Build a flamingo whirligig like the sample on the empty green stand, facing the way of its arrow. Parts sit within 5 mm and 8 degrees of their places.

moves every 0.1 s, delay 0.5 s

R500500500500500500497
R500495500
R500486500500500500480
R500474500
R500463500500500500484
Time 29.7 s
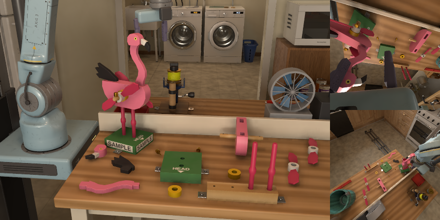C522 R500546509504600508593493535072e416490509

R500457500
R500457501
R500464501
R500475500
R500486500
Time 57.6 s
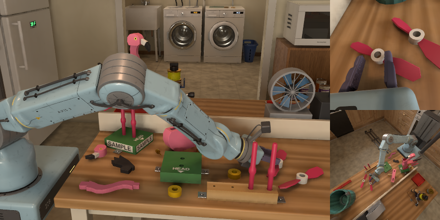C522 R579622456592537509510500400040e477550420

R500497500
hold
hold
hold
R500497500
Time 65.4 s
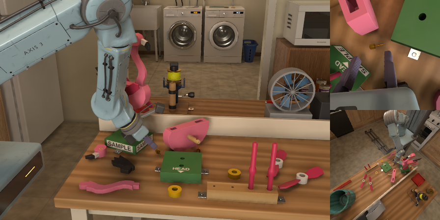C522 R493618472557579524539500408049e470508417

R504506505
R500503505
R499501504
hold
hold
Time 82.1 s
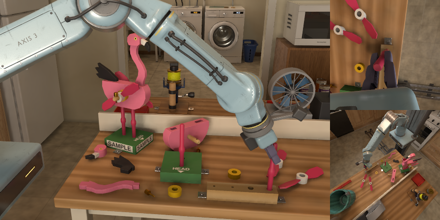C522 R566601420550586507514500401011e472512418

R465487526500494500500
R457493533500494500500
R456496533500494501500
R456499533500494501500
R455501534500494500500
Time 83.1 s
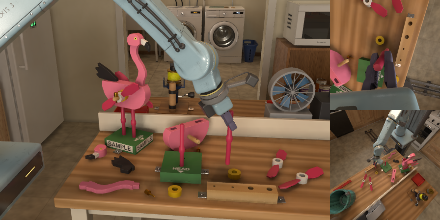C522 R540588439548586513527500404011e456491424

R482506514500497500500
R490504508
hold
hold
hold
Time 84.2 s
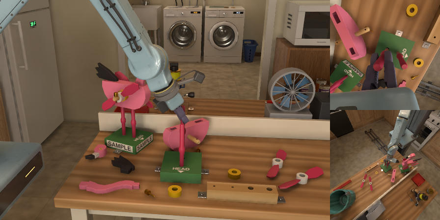C522 R515592459547586519540499408011e445483430

hold
R500501500
R500503500
R500505499
R499505499501500500500
R499505500
R500505500
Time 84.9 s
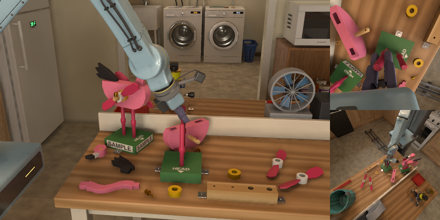C522 R515592459547586519540499408011e445483430

R500505501
R500504500
R500505499
R500505500
R500505500
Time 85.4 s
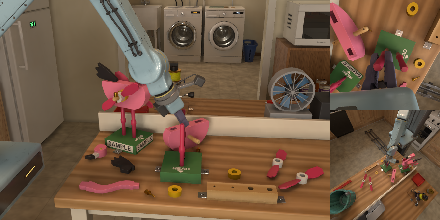C522 R515595459547586520539500408011e447484428

R500504500
R500505500
R500505500
R500504500
R500504500
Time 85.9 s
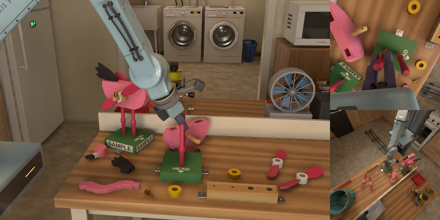C522 R515598459547586520539500408011e449486427

R500504500
hold
hold
R500500500500500500512
hold
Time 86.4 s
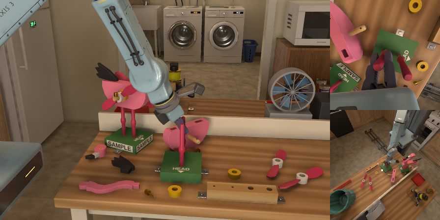C522 R515600459547586520539500408011e451488427

hold
hold
R500499500
R497494497
R494487494
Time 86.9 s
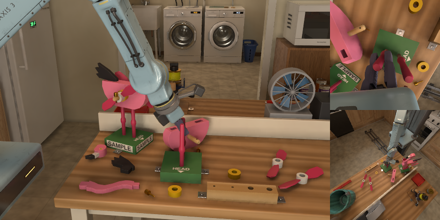C522 R515601459547586520539500408016e452488426

R489479493
R489473494
R500466495
R516462497500499501508
R530461503499497501500
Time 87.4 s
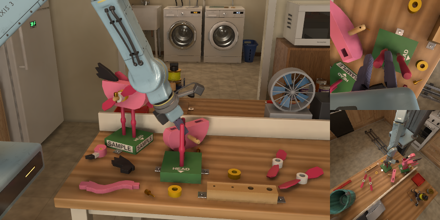C522 R514599458547586520539500408023e451487426

R538463509499497500523e496503515
R538475521500496500500e507512514
R535489530500494500500
R518511538500493500500
R499531538500494500500
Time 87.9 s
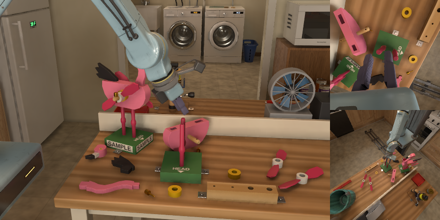C522 R516582455546586521541500409025e440478426

R486542533500496499500
R479544527500497499500
R474544523500497500500
R474542519
R478534513500499500500
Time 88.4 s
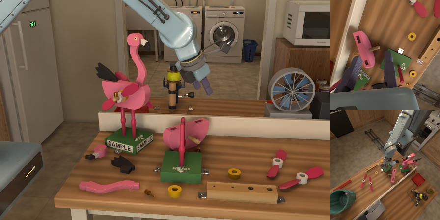C522 R531577470543587525550500413046e444485436

R484523509
R492512504501499500500
hold
hold
hold
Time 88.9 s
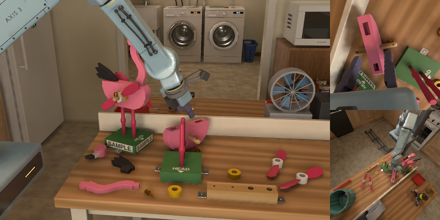C522 R519600483542587526554500416046e448495444

hold
R500500500
R502504501
R505511504
R507515505
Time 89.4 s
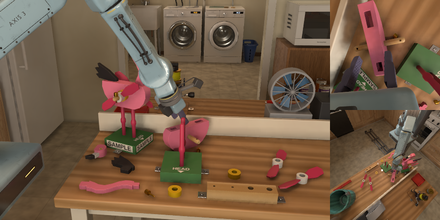C522 R516604485542586528555500416046e450497444

R507515505
R506513504
R506512504
R503509504500500500489
R501505505
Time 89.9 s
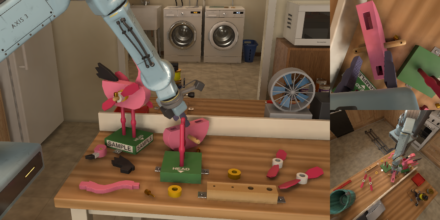C522 R518608486542587527555500416046e451499445

R499503504
hold
hold
hold
R500500500500500500483
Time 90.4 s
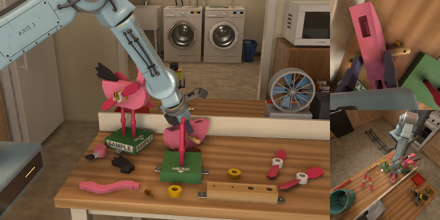C522 R520614488542587527555500416041e455506447

hold
hold
hold
hold
hold
hold
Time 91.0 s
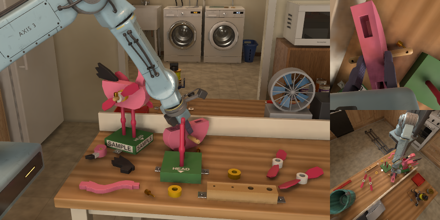C522 R520614489542586527555500416033e454506448

hold
R500490500
R500479500
R500467498499498500500
R499460495499495501500
R499452490499491501500e489469479
R499450486499489501500
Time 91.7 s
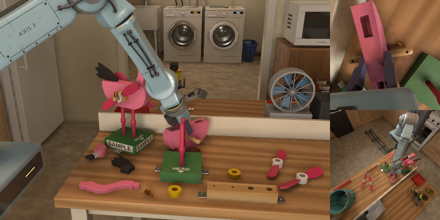C522 R520614489542587527555500416032e454506448

R500449482499487501500
R498450480499485501500
R498453475499482501500
R497455471500480501500
R497462465501476501500
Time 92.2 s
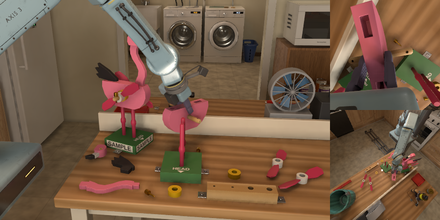C522 R520594486538587530563499422032e448495444

R497473460501472501500
R497494460502472500500
R497514467503475499500
R498522478502482499500
R499520488501490500500
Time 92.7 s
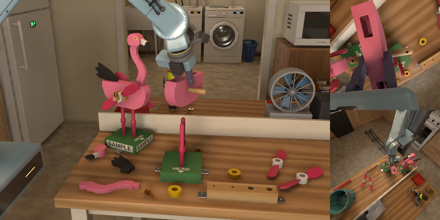C522 R518568473525588539584500446032e443480425

R499511496501496500500
hold
hold
hold
hold
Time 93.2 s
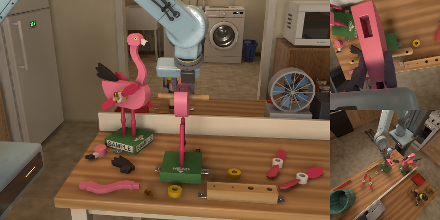C522 R517570456507587549599500486032e450480404

hold
R500501500
R500503500
R499505500
R499505500
R499505500
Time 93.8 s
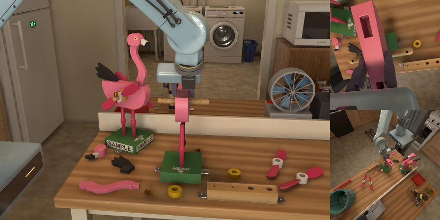C522 R517572455506587549599500488032e452481403

R500505500
R500505500
R500505500
R500505500
R500505500
